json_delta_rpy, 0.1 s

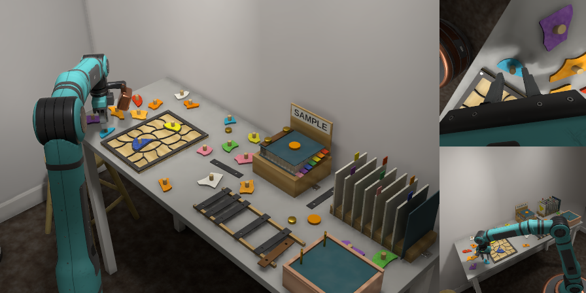R 544 546 49, 0 0 -100, 64 77 0, 36. Base. Camera -379 -1063 1212, 55 60 -58, 72 -70 -4

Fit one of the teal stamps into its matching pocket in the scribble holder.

{"arm": {"position": {"x": 0.1, "y": 0.1, "z": -6.1}, "grip": 0.27}}
